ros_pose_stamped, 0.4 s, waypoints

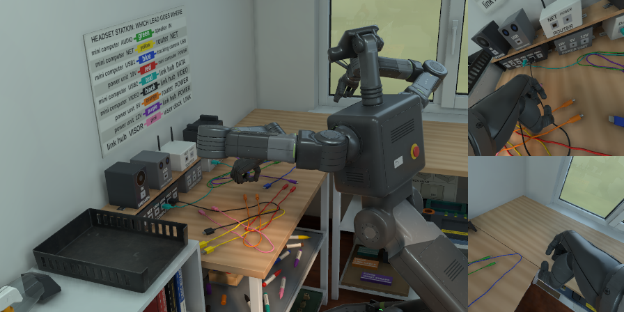R 398 -337 267, 35 21 -91, 52 -86 0, 6, tips 17 32 107, 18 62 108, 7 43 74, -10 40 66, -21 39 60. L 451 143 81, 12 -13 -99, -72 -69 0, 6, tips 18 -31 107, 18 -62 108, 6 -43 75, -10 -40 66, -21 -39 59. Base. Camera -743 1426 907, 64 -66 -38, -73 -68 -6
right_pose: {position: {x: 0.3978, y: -0.3371, z: 0.2674}, orientation: {x: -0.943, y: -0.261, z: -0.200, w: 0.057}}
right_gripper: {position: 0.0061}
right_thumb: {thumb_x: 0.0174, thumb_y: 0.0317, thumb_z: 0.1066}
right_index: {index_x: 0.0178, index_y: 0.0625, index_z: 0.1076}
right_middle: {middle_x: 0.0065, middle_y: 0.0431, middle_z: 0.0739}
right_ring: {ring_x: -0.0098, ring_y: 0.0398, ring_z: 0.0662}
right_little: {little_x: -0.0214, little_y: 0.0388, little_z: 0.0597}
left_pose: {position: {x: 0.4506, y: 0.1432, z: 0.0813}, orientation: {x: 0.916, y: -0.393, z: 0.078, w: 0.036}}
left_gripper: {position: 0.0065}
left_thumb: {thumb_x: 0.0178, thumb_y: -0.0312, thumb_z: 0.1065}
left_index: {index_x: 0.0182, index_y: -0.0621, index_z: 0.1082}
left_middle: {middle_x: 0.0064, middle_y: -0.0432, middle_z: 0.0746}
left_ring: {ring_x: -0.0099, ring_y: -0.0401, ring_z: 0.0665}
left_little: {little_x: -0.0209, little_y: -0.0391, little_z: 0.0594}
base: {forward: 0.0000, left: 0.0000, turn_left: 0.000}

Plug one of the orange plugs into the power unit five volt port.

right_gripper: {position: 0.0065}
right_thumb: {thumb_x: 0.0177, thumb_y: 0.0308, thumb_z: 0.1064}
right_index: {index_x: 0.0178, index_y: 0.0623, index_z: 0.1076}
right_middle: {middle_x: 0.0065, middle_y: 0.0432, middle_z: 0.0741}
right_little: {little_x: -0.0213, little_y: 0.0390, little_z: 0.0595}
left_pose: {position: {x: 0.4649, y: 0.1320, z: -0.0038}, orientation: {x: 0.922, y: -0.378, z: 0.082, w: 0.031}}
left_gripper: {position: 0.0061}
left_thumb: {thumb_x: 0.0178, thumb_y: -0.0311, thumb_z: 0.1065}
left_middle: {middle_x: 0.0064, middle_y: -0.0433, middle_z: 0.0748}
left_ring: {ring_x: -0.0099, ring_y: -0.0401, ring_z: 0.0667}
left_little: {little_x: -0.0214, little_y: -0.0392, little_z: 0.0595}
base: {forward: -0.0001, left: 0.0001, turn_left: 0.000}
